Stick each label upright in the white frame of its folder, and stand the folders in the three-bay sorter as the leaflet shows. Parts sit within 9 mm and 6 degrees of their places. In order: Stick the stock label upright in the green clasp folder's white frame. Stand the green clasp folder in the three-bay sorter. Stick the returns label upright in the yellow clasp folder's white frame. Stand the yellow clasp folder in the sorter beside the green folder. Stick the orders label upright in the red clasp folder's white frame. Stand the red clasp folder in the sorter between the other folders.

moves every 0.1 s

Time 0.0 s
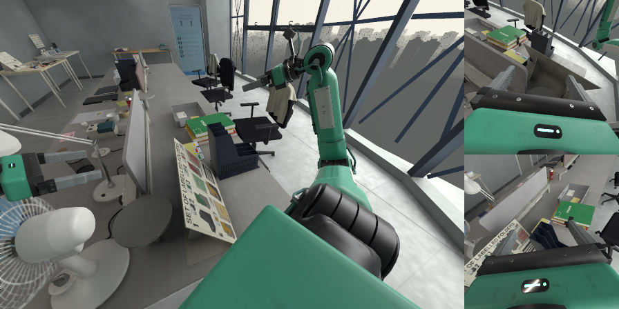C540 R516540394422542546550498586110e593600344 L409569318561536571576498436110e353561190

R500499498 L500499498
R500497498 L500497498
R500492498e500493500 L500492498e500494501
R500485498e500486500 L500486499e500487501
R500478498e500479500 L500479498e500481502
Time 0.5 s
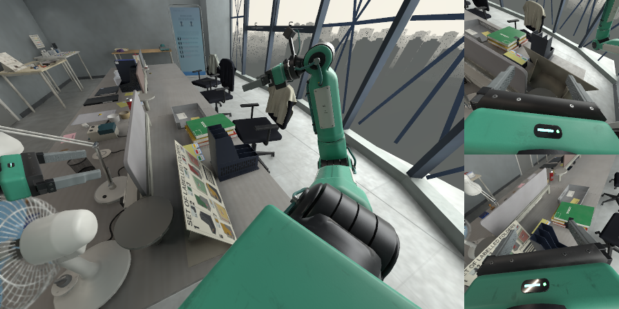C540 R516539394422542546550498586110e593600344 L409569318561536571576498436110e353562190

R500474498e501475501 L501475498e500478502
R500471498e502471502 L500471498e500476502
R500474498e501475501 L500474499e500478502
R501477499e500478500 L500477499e500479501
R500478499e500479500 L500479498e500480501
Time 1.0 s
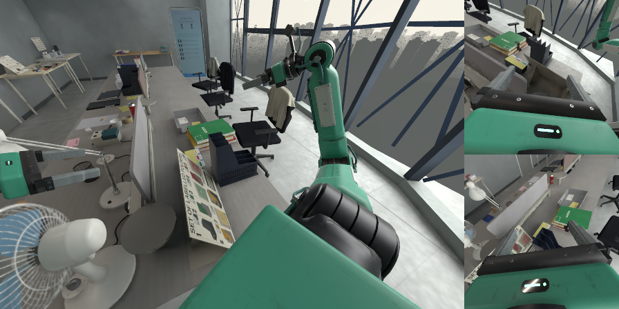C540 R516538394422542546550498586110e594599345 L409567319561536571576498436110e353562190

R500478498e500479500 L500478498e500480501
R500476497e500477500 L500477498e500479501
R500475498e500477500 L501476498e500478502
R500476498e500477500 L501477498e500479501
R500478498e500478500 L500477498e500479501
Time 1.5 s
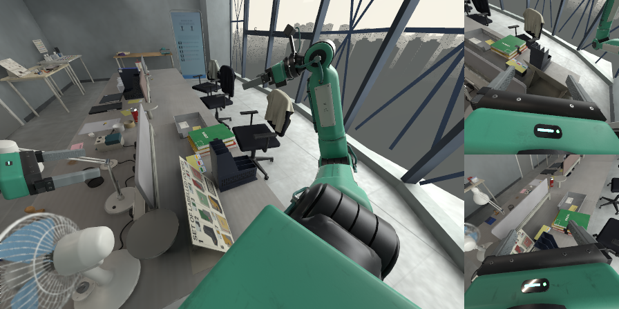C540 R516538394422542546550498586110e594599345 L409567318561537571576498436110e353562190

R500478498e501479500 L500478499e500480501
R500479498e500480500 L500480499e500481501
R501483498e499484498 L500484498e500483501
R501490498e499491498 L500490498e500489501
hold
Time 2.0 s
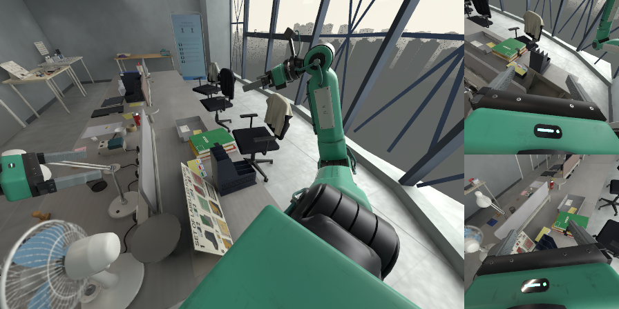C540 R516540394422542546550498586110e593600344 L409569318561537571576498436110e353561190

hold
hold
hold
R500498498
hold
R497500497499500499500
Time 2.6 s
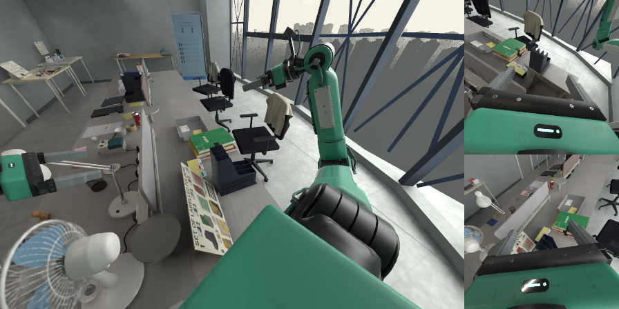C540 R516539394422542546550498586110e593599344 L409569318561536571576498436110e353561190

R493502496497500497500
R488504495496501496500
R484506494494502494500
R481510493491502492500e507474506
R481515492489504490500e506469507
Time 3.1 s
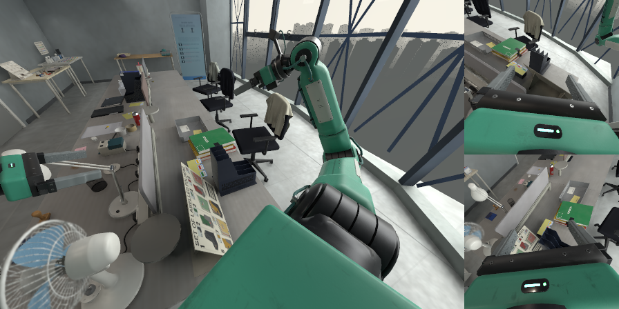C540 R508544392429556542552503585110e596591346 L409569318561536571576498436110e353561190

R482521491488506488500e508464506
R485526491487508486500e511457504
R490530492487511484500e510452503
R497533493487515483500e511448500
R506537494487518482500e511444498
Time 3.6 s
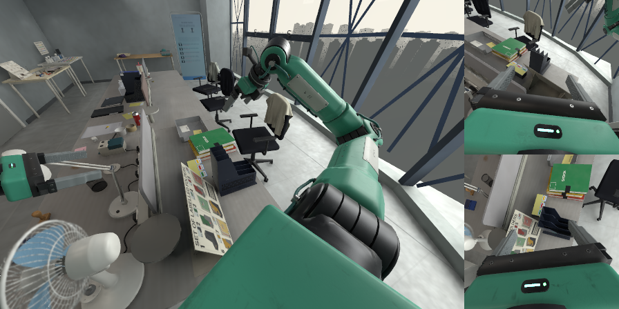C540 R503560389457582538570505571110e601570348 L409569318561536571576498436110e353561190

R516539495488522481500e510442494
R527538496489525481500e509441490
R538535497491528481500e507438486
R550532497494530480500e506438482
R559527496496532480500e503440480
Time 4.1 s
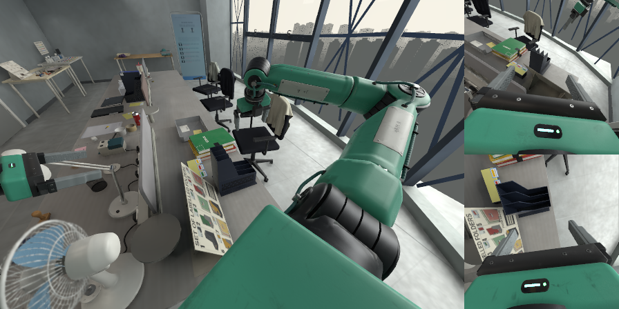C540 R521580388506595532594484529110e606540342 L409569318561536571576498436110e353561189

R564521494498533481500e501444478
R568514492500533482500e497450478
R569508490502532482500e498456477
R568502487504531484500e494460478
R564497485505529485500e495464478
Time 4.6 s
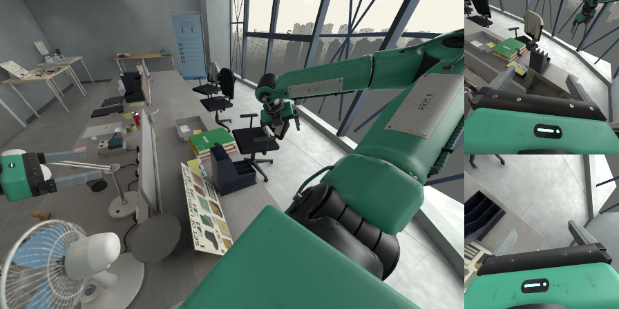C540 R557586384549586517586457472110e606514329 L409569318561536571576498436110e353561190

R559493483506526486500e494469480
R552491483506523488500e494475482
R543491484505519490500e494480485
R534492486504515491500e494484489
R525493488503511493500e495489493
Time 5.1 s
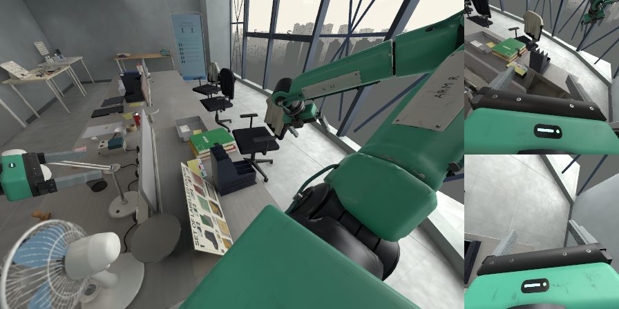C540 R580582376568574503560447440110e604501318 L409569319561536571576498436110e353561190

R516495492502507496500e497493496
R507497495
hold
R500499498500500500500
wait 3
R500498498
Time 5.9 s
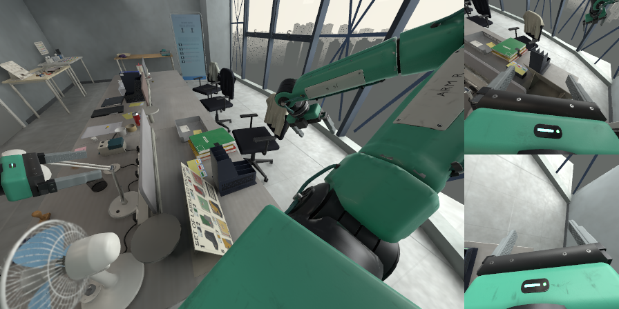C540 R583581375569572501556446437110e603499316 L409569319561537571576498436110e353561190

R500497497
hold
hold
R500499498
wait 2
B498498502
B494494504
